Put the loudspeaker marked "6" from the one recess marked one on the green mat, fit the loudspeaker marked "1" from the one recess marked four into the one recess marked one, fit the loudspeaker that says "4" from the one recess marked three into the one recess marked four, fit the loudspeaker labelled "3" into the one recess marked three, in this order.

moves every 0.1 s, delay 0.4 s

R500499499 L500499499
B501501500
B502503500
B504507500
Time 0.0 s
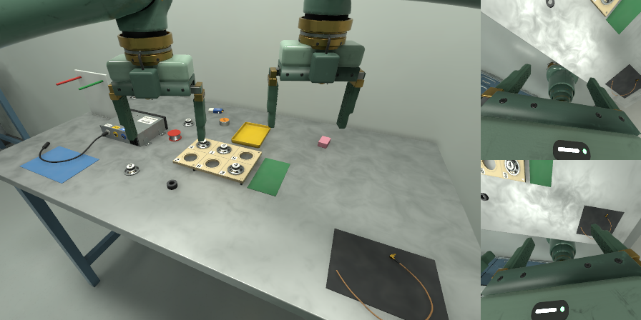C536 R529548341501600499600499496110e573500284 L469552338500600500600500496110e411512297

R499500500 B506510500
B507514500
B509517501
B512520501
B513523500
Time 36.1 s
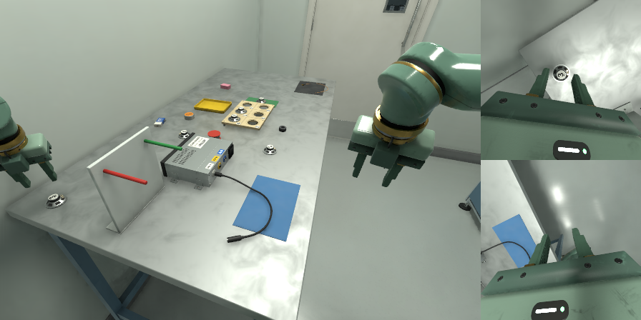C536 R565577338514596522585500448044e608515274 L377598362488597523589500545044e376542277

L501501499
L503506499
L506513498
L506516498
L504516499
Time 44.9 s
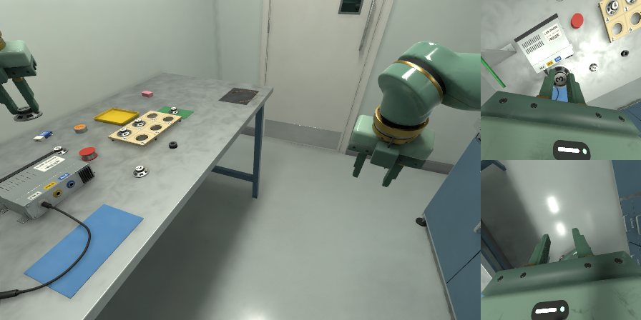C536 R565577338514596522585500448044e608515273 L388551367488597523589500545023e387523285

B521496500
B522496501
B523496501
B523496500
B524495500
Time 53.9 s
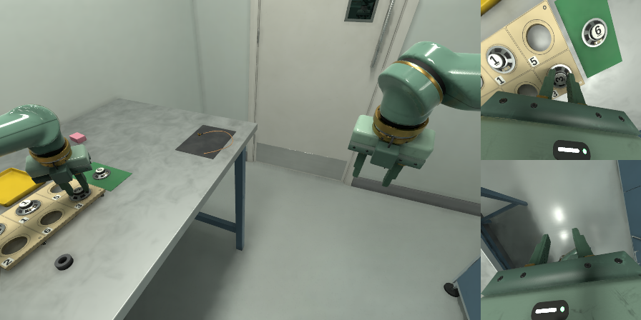C536 R565577338514596522585500448044e608515274 L396605363489597521589500545023e380546282

hold
hold
hold
hold
hold
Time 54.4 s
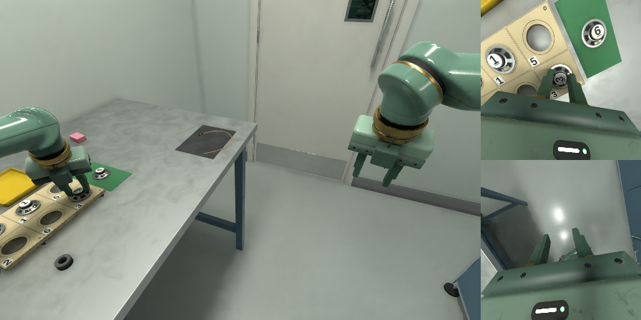C536 R565577338514596522585500448044e608515274 L396605362489597523589500545042e380545281

hold
L500490499
L500480498
L499470495
L499464490
L499463482
L498465474
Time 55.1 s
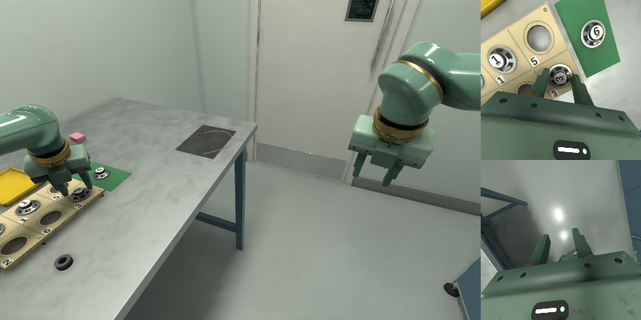C537 R565577338514596522585500448044e608515274 L397603362489597523589500545043e380544281

L498468472
L498472475
L498477479
L499482483
L499489489
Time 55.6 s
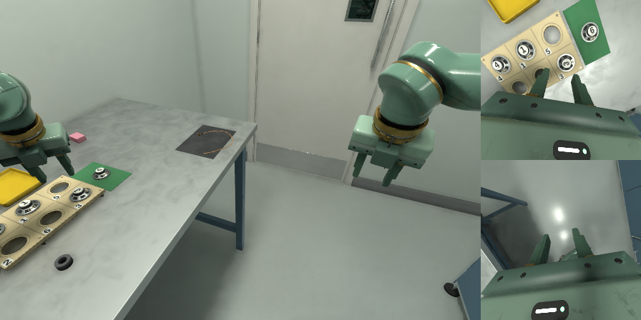C536 R565577338514597522585500448044e608515274 L396585353488596524589500545043e375539275

hold
hold
hold
hold
hold
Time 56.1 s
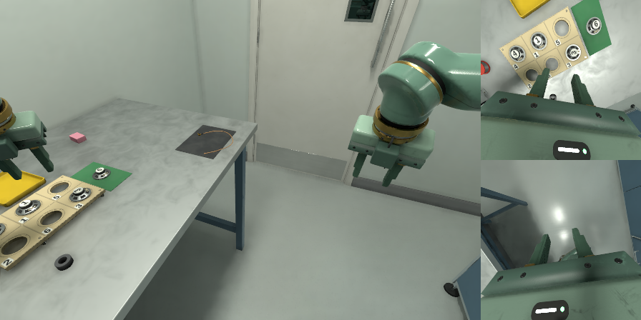C536 R565577338514596522585500448044e608515274 L395575345488596523589500545043e370536268

hold
hold
hold
hold
hold
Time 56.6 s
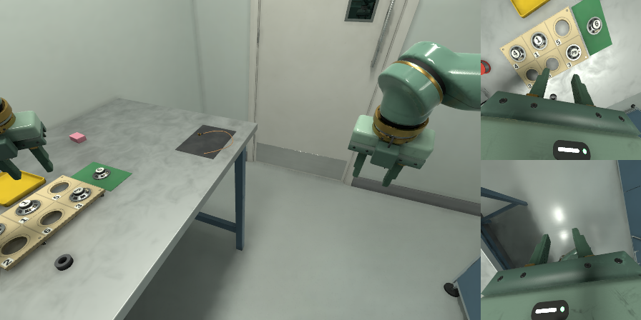C536 R565577338514596522585500448044e608515274 L395575345488597523589500545043e370536268

hold
hold
hold
hold
hold
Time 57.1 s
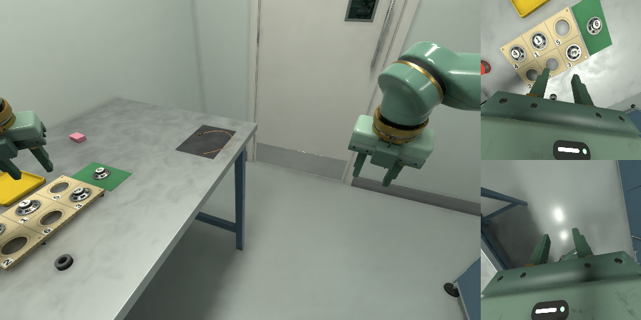C536 R565577338514596522585500448044e608515274 L395576345488597523589500545043e370536268

done
